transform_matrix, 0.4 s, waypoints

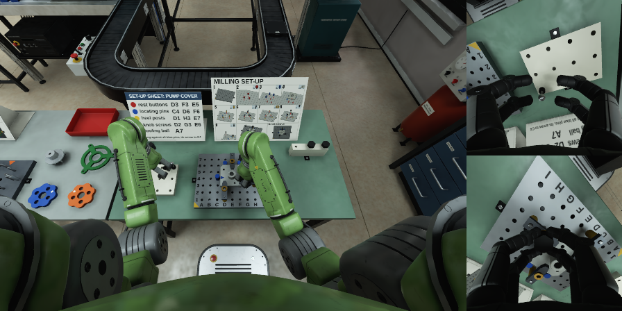R 405 -59 89, 0 0 -100, -68 74 0, 7, tips 19 -12 145, 18 11 145, -18 10 146, -18 -12 146. L 427 301 119, 0 0 -100, 34 94 0, 34, tips 19 25 131, 18 -25 130, -18 -26 131, -18 25 131. Base. Head 0 60. Camera 99 1 811, 50 0 -87, 0 -100 0
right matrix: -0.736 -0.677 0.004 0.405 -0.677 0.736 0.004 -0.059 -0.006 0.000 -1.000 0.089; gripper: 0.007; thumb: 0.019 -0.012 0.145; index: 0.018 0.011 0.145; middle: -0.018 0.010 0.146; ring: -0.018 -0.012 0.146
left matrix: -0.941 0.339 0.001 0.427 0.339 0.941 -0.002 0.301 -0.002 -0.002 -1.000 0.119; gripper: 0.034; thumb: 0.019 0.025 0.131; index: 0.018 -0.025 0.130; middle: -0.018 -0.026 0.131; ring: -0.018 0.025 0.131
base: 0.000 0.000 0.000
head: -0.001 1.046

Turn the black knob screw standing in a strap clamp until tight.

right matrix: -0.974 0.226 0.004 0.405 0.226 0.974 -0.003 -0.060 -0.005 -0.001 -1.000 0.090; gripper: 0.000; thumb: 0.018 -0.001 0.140; index: 0.018 -0.007 0.137; middle: -0.018 -0.009 0.136; ring: -0.018 0.008 0.136
left matrix: -0.941 0.339 0.001 0.427 0.339 0.941 -0.002 0.300 -0.001 -0.001 -1.000 0.119; thumb: 0.018 0.025 0.131; index: 0.018 -0.025 0.131
head: -0.001 1.045
